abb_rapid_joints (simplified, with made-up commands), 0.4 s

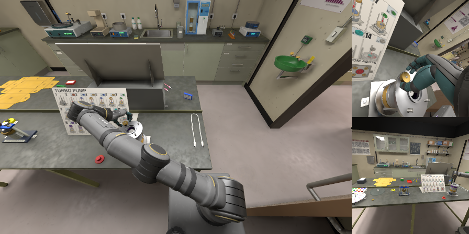R joints -78 61 -43 35 -3 96 94, 391 427 200, 4 -4 -100, 74 -67 5, 34, tips 13 16 104, 20 63 105, 6 63 105. Torso joints 570. Base. Head 0 50. Camera 16 160 688, 64 0 -77, 0 -100 0
MoveAbsJ [-77.6,61.1,-43.1,35.0,-3.1,95.6,94.1], v10, fine, tool0;
g_MoveTo 34.5;
Set_thumb [12.5,15.6,104.3];
Set_index [19.9,62.8,105.2];
Set_middle [5.7,62.6,105.1];
Set_torso [570.2];
Set_base [0.0,0.0,0.0];
Set_head [0.1,50.0];

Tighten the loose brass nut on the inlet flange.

MoveAbsJ [-83.4,53.9,-43.6,49.5,-6.2,83.7,88.0], v150, fine, tool0;
Set_thumb [12.2,15.0,104.3];
Set_index [19.9,62.9,105.2];
Set_middle [5.6,62.1,105.1];
Set_base [-0.1,0.0,0.0];
